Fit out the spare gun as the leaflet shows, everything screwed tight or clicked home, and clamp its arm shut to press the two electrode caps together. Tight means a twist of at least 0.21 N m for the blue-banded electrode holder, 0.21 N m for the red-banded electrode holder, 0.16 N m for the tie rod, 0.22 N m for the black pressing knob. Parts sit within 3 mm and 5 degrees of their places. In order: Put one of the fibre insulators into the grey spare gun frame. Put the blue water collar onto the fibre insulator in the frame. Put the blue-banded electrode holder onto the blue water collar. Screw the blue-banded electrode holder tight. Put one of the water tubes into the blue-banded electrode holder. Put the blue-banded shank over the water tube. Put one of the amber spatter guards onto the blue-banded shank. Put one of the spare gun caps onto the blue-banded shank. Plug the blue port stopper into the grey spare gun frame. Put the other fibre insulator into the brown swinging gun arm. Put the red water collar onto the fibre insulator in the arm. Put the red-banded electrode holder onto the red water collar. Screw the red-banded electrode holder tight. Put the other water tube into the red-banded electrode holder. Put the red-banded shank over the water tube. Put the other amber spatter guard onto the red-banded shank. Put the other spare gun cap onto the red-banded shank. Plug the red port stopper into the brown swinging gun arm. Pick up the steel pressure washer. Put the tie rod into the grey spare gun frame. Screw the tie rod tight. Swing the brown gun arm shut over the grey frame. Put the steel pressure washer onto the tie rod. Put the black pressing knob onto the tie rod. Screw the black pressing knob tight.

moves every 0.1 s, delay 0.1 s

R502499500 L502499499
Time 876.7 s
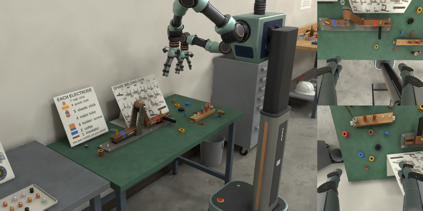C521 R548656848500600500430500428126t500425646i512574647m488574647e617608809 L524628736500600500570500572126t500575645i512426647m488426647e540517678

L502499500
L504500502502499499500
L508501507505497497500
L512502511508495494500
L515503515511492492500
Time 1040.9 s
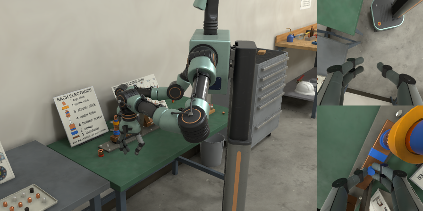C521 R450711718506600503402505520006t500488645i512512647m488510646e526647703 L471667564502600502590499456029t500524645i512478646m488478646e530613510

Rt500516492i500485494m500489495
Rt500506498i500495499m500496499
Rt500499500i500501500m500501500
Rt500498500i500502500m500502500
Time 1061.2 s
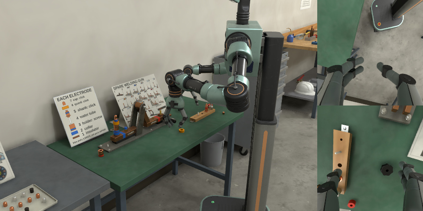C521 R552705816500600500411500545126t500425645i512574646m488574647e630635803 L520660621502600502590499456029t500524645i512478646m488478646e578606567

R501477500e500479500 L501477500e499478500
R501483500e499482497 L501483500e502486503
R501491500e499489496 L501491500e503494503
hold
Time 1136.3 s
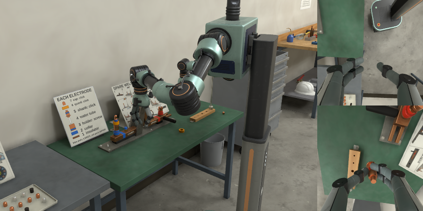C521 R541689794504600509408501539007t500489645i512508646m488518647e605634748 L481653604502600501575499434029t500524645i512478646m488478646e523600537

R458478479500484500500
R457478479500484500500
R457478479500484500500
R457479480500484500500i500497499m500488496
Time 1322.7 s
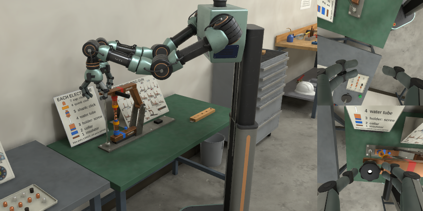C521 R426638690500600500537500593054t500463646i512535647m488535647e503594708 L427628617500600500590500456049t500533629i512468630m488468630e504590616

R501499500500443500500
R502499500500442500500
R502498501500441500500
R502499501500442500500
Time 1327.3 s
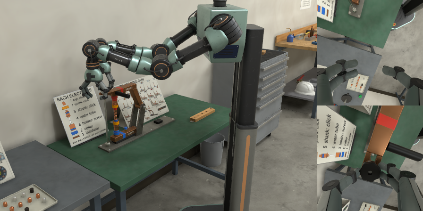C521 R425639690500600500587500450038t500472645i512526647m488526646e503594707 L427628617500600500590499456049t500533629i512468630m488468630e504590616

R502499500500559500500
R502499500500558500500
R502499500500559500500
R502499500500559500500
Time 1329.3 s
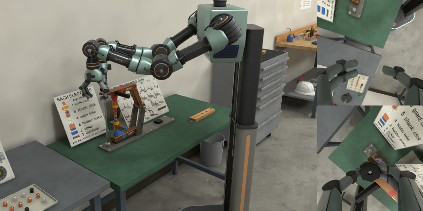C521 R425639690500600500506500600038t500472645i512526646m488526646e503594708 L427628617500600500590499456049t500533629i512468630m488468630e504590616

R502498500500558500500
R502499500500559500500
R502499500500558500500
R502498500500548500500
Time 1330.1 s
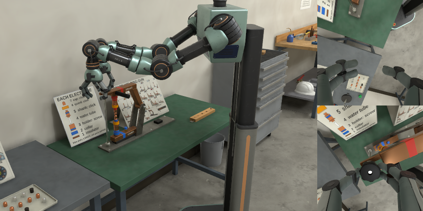C521 R425639690500600500591500542038t500472645i512526646m488526646e503594708 L427628617500600500590499456049t500533629i512468630m488468630e504590616

hold
Rt500513497i500491498m500490498
R502499500500500500500t500501500i500499500m500499500
Rt500499500i500501500m500501500
Rt500498500i500503500m500503500
Rt500497500i500503500m500504500
Rt500494500i500507500m500507500
hold
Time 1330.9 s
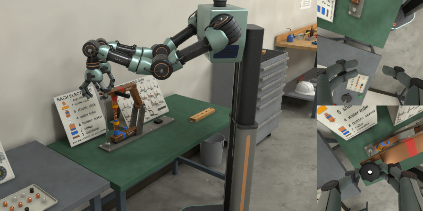C521 R426639690500600500591500542045t500468646i512530647m488530647e503594708 L427628617500600500590499456049t500533629i512468630m488468630e504590616

Rm500504500
Rt500499500
hold
R502498501500489500500
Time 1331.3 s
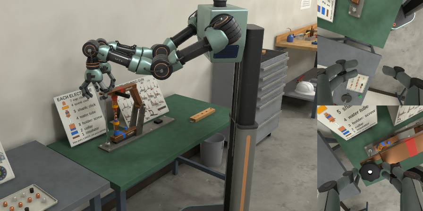C521 R426639690500600500591500542054t500464646i512535647m488535647e503594707 L427628617500600500590500456049t500533629i512468630m488468630e504590616

R502498501500467500500
R501499501500450500500
R501499500500443500500
R502499500500442500500
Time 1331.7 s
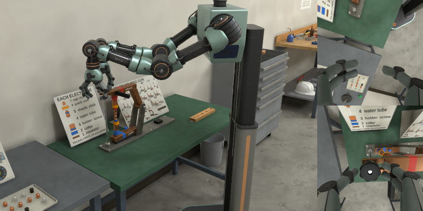C521 R425639690500600500548500588054t500464646i512535647m488535647e503594708 L427628617500600500590500456049t500533629i512468630m488468630e504590616

R502499500500443500500
R502499501500441500500
R502498501500442501500
R502498501500442501500
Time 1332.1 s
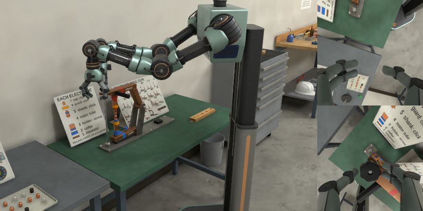C521 R426639690500600500468500595054t500464646i512535647m488535647e503594707 L427628617500600500590499456049t500533629i512468630m488468630e504590616

R502499500500442500500
R502499500500442500500
R501499500500442500500
R502499501500442500500
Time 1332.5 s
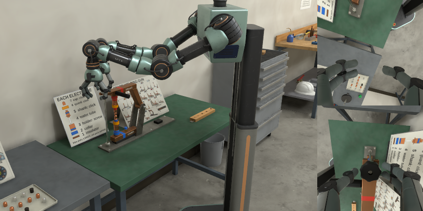C521 R426639690500600500407500538054t500464646i512535647m488535647e503594707 L427628617500600500590499456049t500533629i512468630m488468630e504590616

R502499501500443500500
R502499501500442500500
R501499500500441500500
R501499500500442500500
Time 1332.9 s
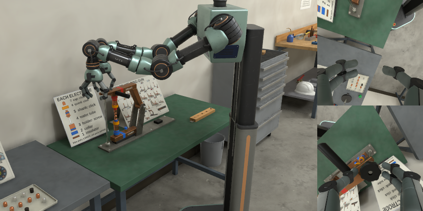C521 R426639690500600500411500455054t500464646i512535647m488535647e503594708 L427628617500600500590500456049t500533629i512468630m488468630e504590616

R502499501500443500500
R502499501500443500500
R502499500500442500500
R502498500500442500500
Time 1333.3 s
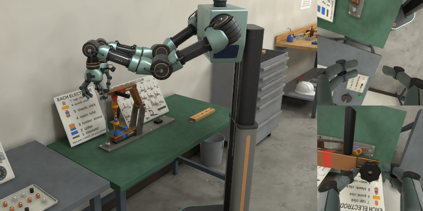C521 R426639690500600500473500404054t500464646i512535647m488535647e503594708 L427628617500600500590499456049t500533629i512468630m488468630e504590616

R502498500500442500500
R502499501500442501500
R502499501500442501500
R502499500500441500500
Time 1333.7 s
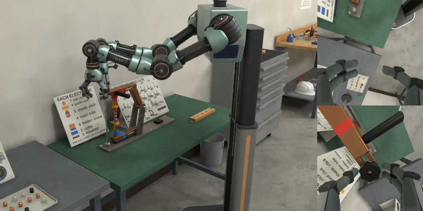C521 R426639690499600500554500416054t500464646i512535647m488535647e503594708 L427628617500600500590500456049t500533629i512468630m488468630e504590616

R501499500500442500500
R501499500500441500500
R502499501500447500500
R502498501500468500500
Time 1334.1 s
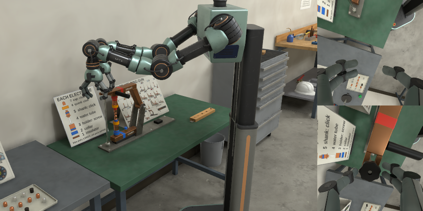C521 R425639690500600500598500481054t500464646i512535647m488535647e503594708 L427628617500600500590499456049t500533629i512468630m488468630e504590616

hold
hold
Rt500501500i500499500m500499500
Rt500505500i500495500m500495500
hold
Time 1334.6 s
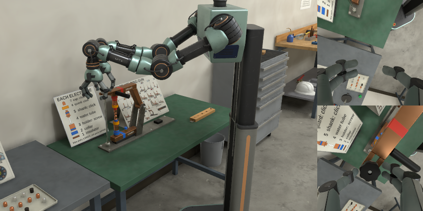C521 R426639690500600500600500492052t500465646i512534647m488534647e503594708 L427628617500600500590500456049t500533629i512468630m488468630e504590616

Rt500505500i500495500m500495500
R502499500t500506500i500495500m500495500
Rt500501500i500495500m500495500
Ri500495500m500495500
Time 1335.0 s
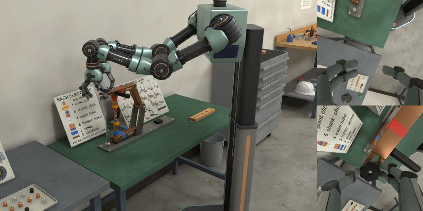C521 R425639690500600500600500492042t500469646i512528647m488527647e503594708 L427628617500600500590499456049t500533629i512468630m488468630e504590616

Ri500495500m500495500
Rt500509498i500495499m500495499
Rt500523493i500487496m500487496
Rt500534486i500478492m500479492
R502499500500515500500t500535485i500476491m500476491
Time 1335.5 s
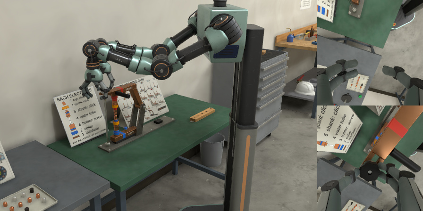C521 R426639690500600500600500492038t500470646i512525647m488525647e503594708 L427628617500600500590499456049t500533629i512468630m488468630e504590616

R502499500500538501500t500535485i500475491m500475491
R503498500500553501500t500534486
R503498500500558500500t500528490i500480493m500479493
R502498500500558500500m500480493
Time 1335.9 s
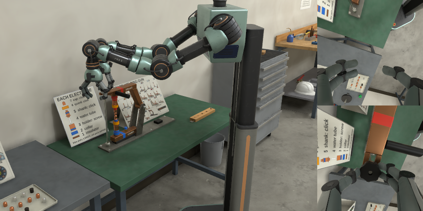C521 R426639690500600500580500440037t500471645i512525646m488525646e503594708 L427628617500600500590499456049t500533629i512468630m488468630e504590616

R502498500500558500500t500531488i500478492m500477492
R502498500500559500500t500534486i500475491m500475491
R502498500500560500500
R502498500500559500500
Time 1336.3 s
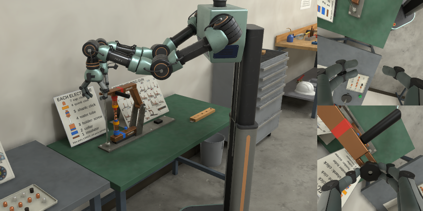C521 R426639690500600500508500400037t500471645i512525646m488525646e503594708 L427628617500600500590499456049t500533629i512468630m488468630e504590616

R502498500501560500500
R502498500501559500500
R502498500500558500500
R502498500500560500500
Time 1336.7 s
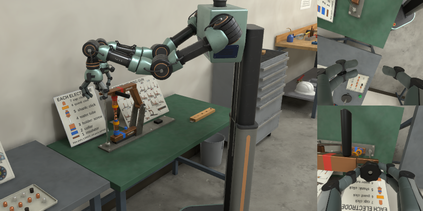C521 R426639690500600500429500429037t500471645i512525646m488525646e503594708 L427628617500600500590499456049t500533629i512468630m488468630e504590616

R502498500500559500500
R502498500500560500500t500531488i500478492m500477492
R502498500500560500500t500525492i500482494m500482494
R502498500500558500500t500524492i500483494
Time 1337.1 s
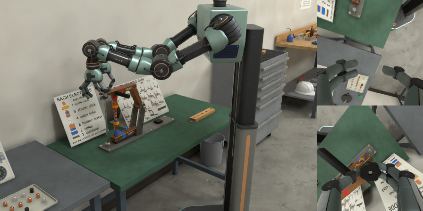C521 R425639690500600500400500508037t500471645i512525646m488525646e503594708 L427628617500600500590499456049t500533629i512468630m488468630e504590616

R502498500500558500500
R502498500500560500500
R502498501500559500500
R502498501500559500500t500528490i500480493m500479493
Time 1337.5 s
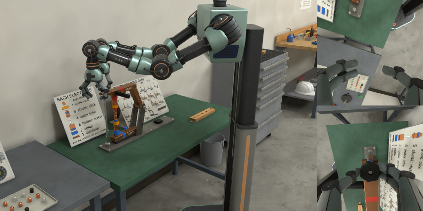C521 R425639690499600500440500580037t500471645i512525646m488526646e503594707 L427628617500600500590499456049t500533629i512468630m488468630e504590616

R502498500500561500500t500531488i500477492m500476492
R503498500500559500500t500533486i500475491m500474490
R503498501499560500500
R503498501499552500500
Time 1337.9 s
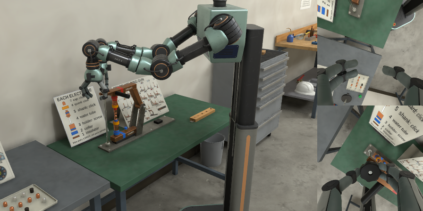C521 R425639690500600500521500598037t500471645i512525646m488526646e503594707 L427628617500600500590499456049t500533629i512468630m488468630e504590616

R503497500500541500500
R503497500500531500500
R503498500500528500500
R503498500500528500500
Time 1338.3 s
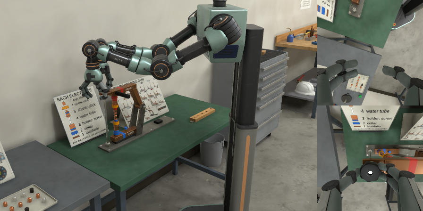C521 R425639690500600500570500572036t500472645i512524646m488525646e503594708 L427628617500600500590499456049t500533629i512468630m488468630e505591617

R504497499499528500500
R504497498499522500500
hold
R503497497500504500500
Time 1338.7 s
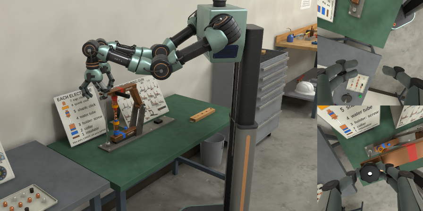C521 R425639691500600500589500546035t500472645i512522646m488526646e503594708 L427628617500600499590499456049t500533629i512468630m488468630e505591617

hold
Rt500531487i500480492
Rt500516496i500490497m500487497
Rt500499500i500500501m500500501
Rt500498500i500502500m500501500
